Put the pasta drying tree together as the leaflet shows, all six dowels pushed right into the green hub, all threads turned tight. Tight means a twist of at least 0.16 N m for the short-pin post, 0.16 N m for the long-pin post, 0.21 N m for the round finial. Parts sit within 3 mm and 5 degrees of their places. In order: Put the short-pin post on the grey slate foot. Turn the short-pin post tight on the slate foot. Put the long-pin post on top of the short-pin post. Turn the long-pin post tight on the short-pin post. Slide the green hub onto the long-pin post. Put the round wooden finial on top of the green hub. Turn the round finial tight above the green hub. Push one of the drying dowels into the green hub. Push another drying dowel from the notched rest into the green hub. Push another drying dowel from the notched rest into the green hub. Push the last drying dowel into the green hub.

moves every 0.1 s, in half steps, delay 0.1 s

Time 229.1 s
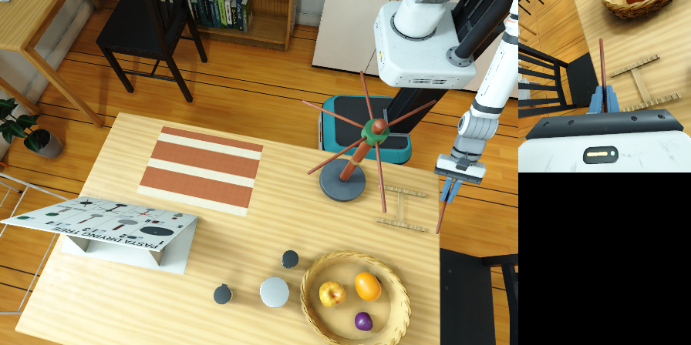C568 R639707311495577436418533547006e642588405

R499418504495528470500
R496418507497530472500
R491420510497530472500
R488420515499532473500
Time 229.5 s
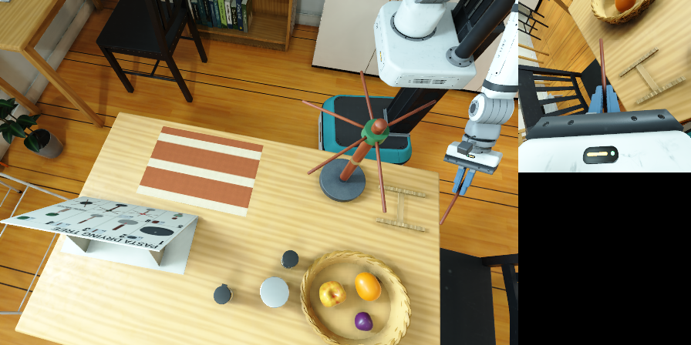C568 R639691313498576435437550560006e641579416

R487426517501532473500
R485434519503532478500
R483442518505534481500
R481448520508536485500
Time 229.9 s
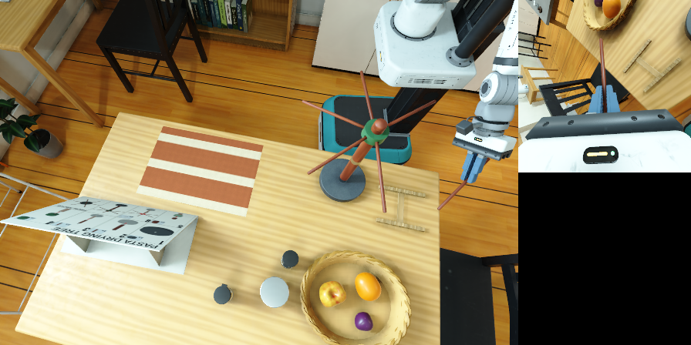C568 R636677316496577436461557572006e641572425

R478454523509540488500
R472458522511540490500
R468462521512540493500
R466468520513540497500
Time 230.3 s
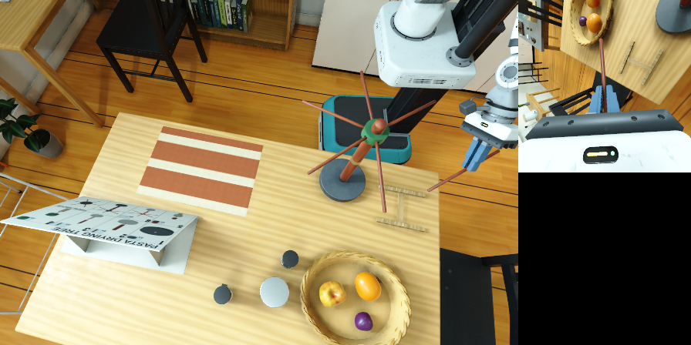C568 R631668321486582444486554583006e641569431

R466474520514540501500
R466476520515540506500
R464476520514538510500
R464478520514538512500
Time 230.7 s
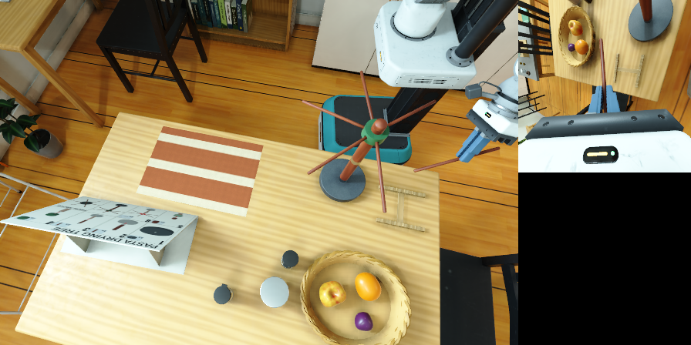C568 R624663325471586458508546589006e642569432

R466478518513538514500
R470478519513538516500
R472478520514536518500
R474476520514534518500
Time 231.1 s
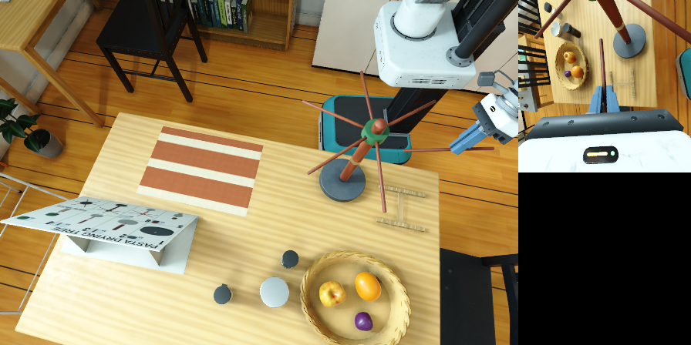C568 R617659329453585476527539588006e643571428

R477476519514534520500
R482478520514532520500
R489478520514528520500
R494482517513524516500
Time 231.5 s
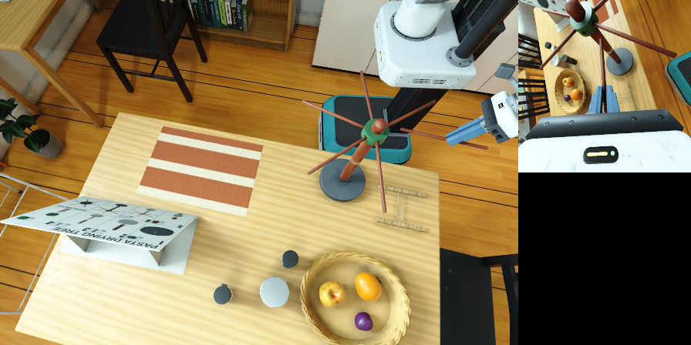C568 R614654333440580496541536584006e645574422

R497484514509520513500
R498490510506514510500
R499492506504508507500
R499496504
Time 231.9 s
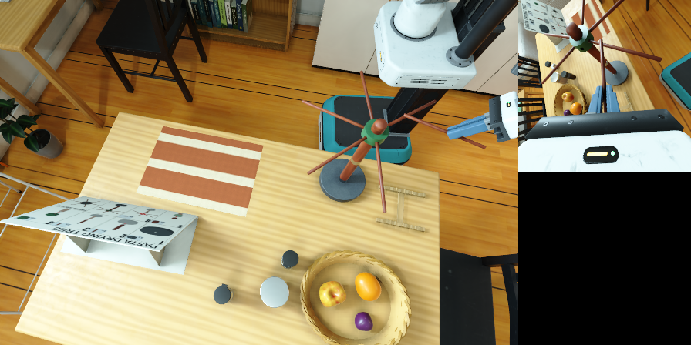C568 R613652335434575506547535581006e646576419

hold
hold
hold
hold
R498500491
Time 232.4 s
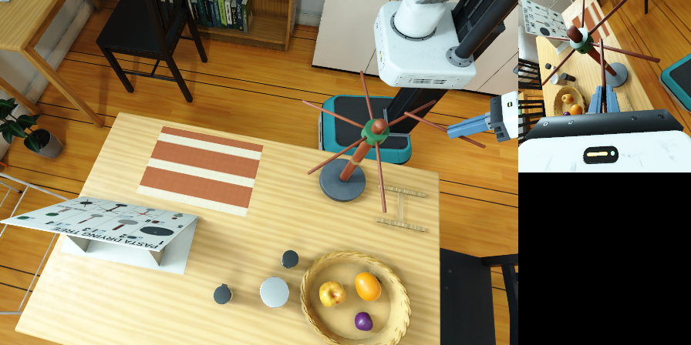C568 R613652335434575507547535581006e646577419

R494500482
R486504464
R482508448
R477516443
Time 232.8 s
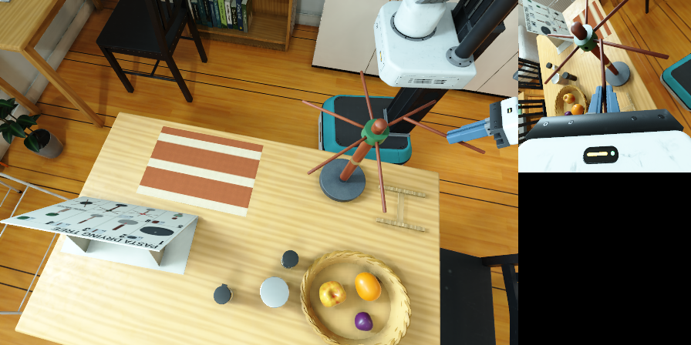C568 R611652329434575507548534581006e646581413

R474524448
R470526465
R470522480
R477512494
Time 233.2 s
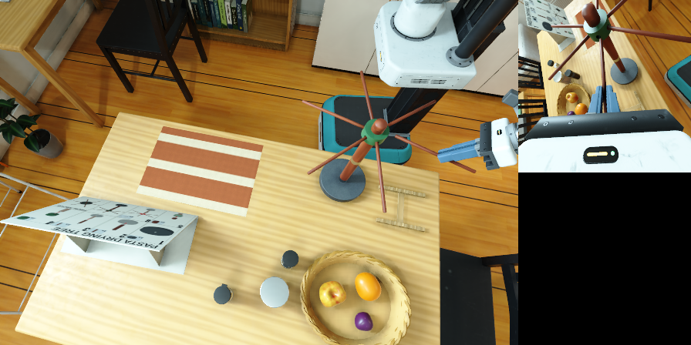C568 R605657321434575507548534581006e643587406

R483504502
hold
hold
hold
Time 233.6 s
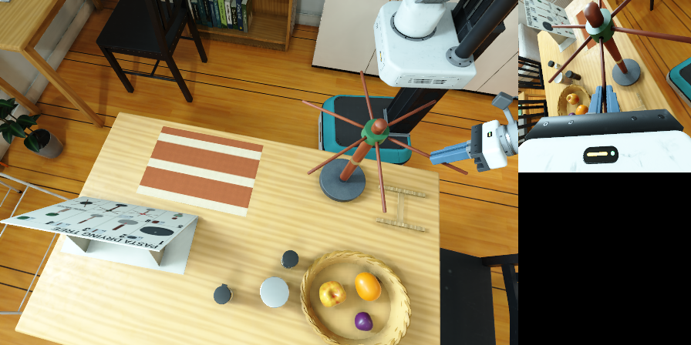C568 R603658321434575507547535581006e642587407

R500500502
R497500503
R495500505
R495500505
R493500504
